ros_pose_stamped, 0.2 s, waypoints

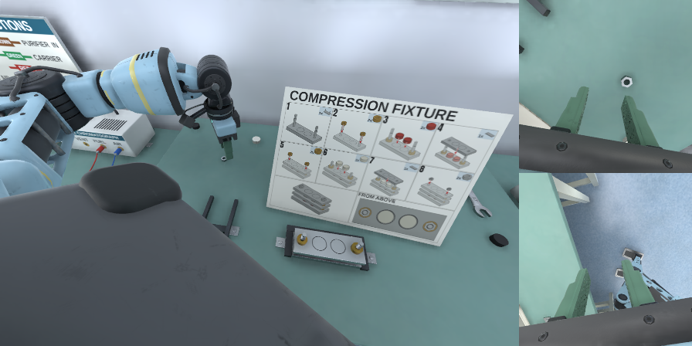R 339 -371 171, 1 -1 -100, -87 -49 -1, 41. L 453 390 73, 0 -1 -100, 49 87 -1, 43. Base. Head 39 50. Camera 180 48 471, 50 40 -76, 62 -78 0
right_pose: {position: {x: 0.3394, y: -0.3709, z: 0.1714}, orientation: {x: 0.862, y: -0.507, z: 0.008, w: 0.000}}
right_gripper: {position: 0.0412}
left_pose: {position: {x: 0.4531, y: 0.3898, z: 0.0731}, orientation: {x: 0.256, y: 0.967, z: -0.003, w: 0.000}}
left_gripper: {position: 0.0433}
base: {forward: 0.0000, left: 0.0000, turn_left: 0.000}
head: {pan: 0.674, tilt: 0.869}

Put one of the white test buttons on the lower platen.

right_pose: {position: {x: 0.3397, y: -0.3710, z: 0.1713}, orientation: {x: 0.862, y: -0.507, z: 0.008, w: 0.000}}
left_pose: {position: {x: 0.5082, y: 0.3927, z: 0.0701}, orientation: {x: 0.231, y: 0.973, z: 0.001, w: 0.003}}
base: {forward: 0.0002, left: -0.0001, turn_left: 0.000}
